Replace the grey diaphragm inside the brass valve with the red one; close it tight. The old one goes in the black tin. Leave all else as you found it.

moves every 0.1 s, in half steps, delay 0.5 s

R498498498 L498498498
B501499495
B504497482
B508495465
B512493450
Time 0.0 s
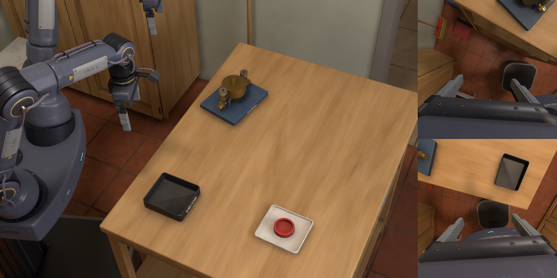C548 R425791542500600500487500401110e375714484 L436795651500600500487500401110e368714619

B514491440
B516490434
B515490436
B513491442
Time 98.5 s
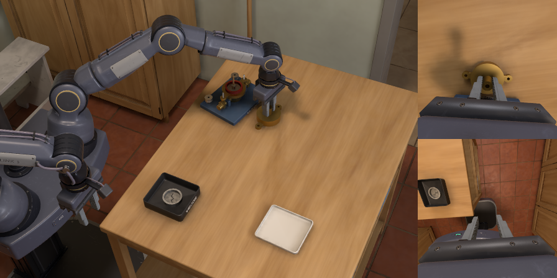C548 R407794458500600500454500411040e332710449 L525843589500600500435500424021e452756584

L446430539
L424456555
L416480560
L414494562
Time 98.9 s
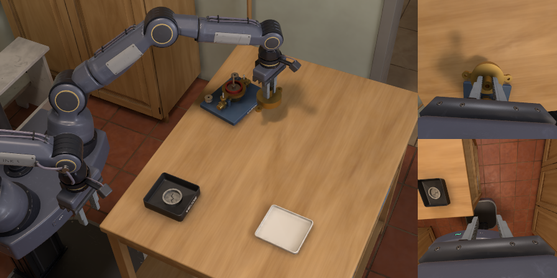C548 R407794458500600500454500411040e332710449 L525820589500600500435500424021e448749584

L418496558
L440500542
L464504523
L485502509
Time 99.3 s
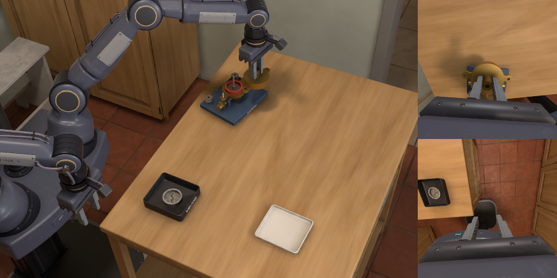C548 R407794458500600500454500411040e332710449 L513808598500600500435500424021e438736588

L494498501
hold
hold
hold
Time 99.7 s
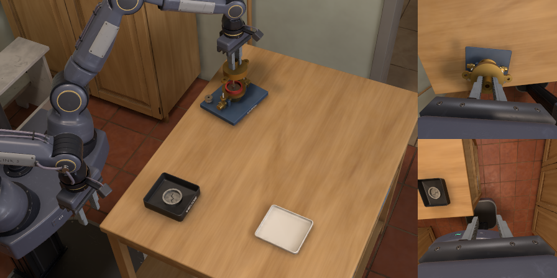C548 R407794458500600500454500411040e332710449 L499809609500600500436500424021e426727594

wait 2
L498506500e503506508
L498522500
L496534502
L496534500
L496530500
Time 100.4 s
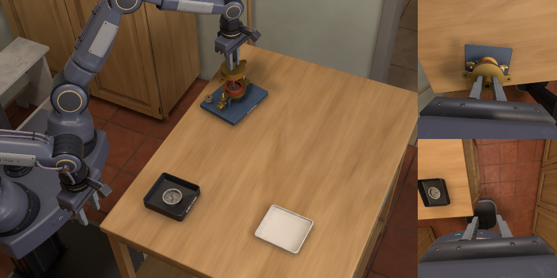C548 R407794458500600500454500411040e332710449 L498810610500600500435500424021e425726594

L498522500
L496510500
hold
hold
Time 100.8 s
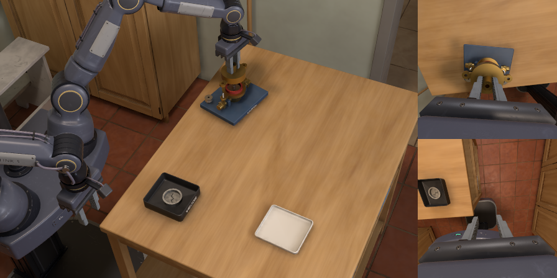C548 R407794458500600500454500411040e332710449 L498814610500600500435500424021e426728595

L498492498
hold
hold
hold
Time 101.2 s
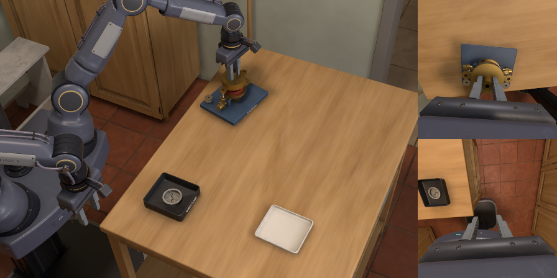C548 R407794458500600500454500411040e332710449 L498822610500600500436500424021e428730596

L498496500
L498498500
L496502498
L496504498
L496504500
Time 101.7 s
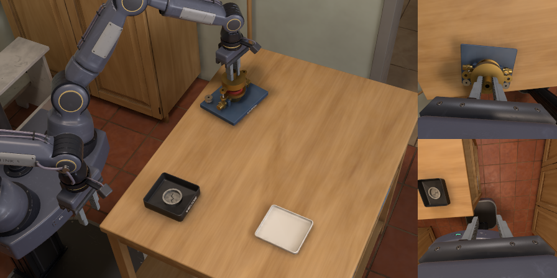C548 R407794458500600500454500411040e332710449 L498822610500600500435500424021e428730596

L498504500
L498504500
L498504500
L496504500
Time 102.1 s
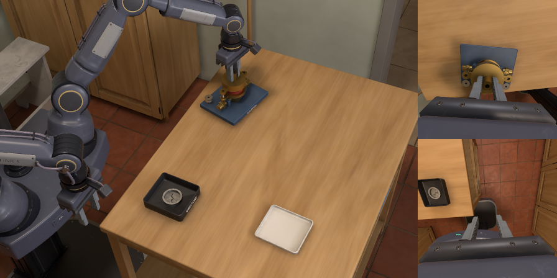C548 R407794458500600500454500411040e332710449 L498823610500600500435500424021e428730596

L496504498
L498504498
L498502500
hold
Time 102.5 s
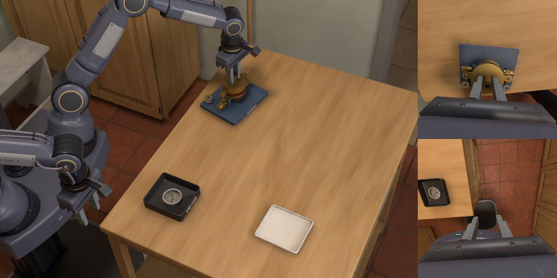C548 R407794458500600500454500411040e332710449 L498825610500600500435500424021e429731596

L496494500
hold
hold
L498498498500502500518
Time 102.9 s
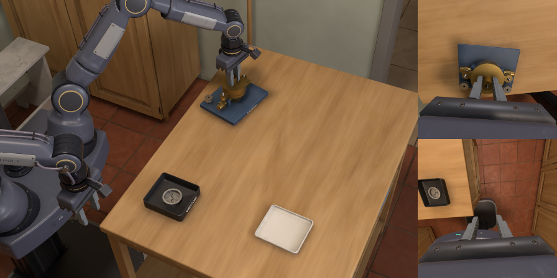C548 R407794458500600500454500411040e332710449 L498827610500600500435500424021e430731596

hold
L498498498500500500500
hold
L496498500
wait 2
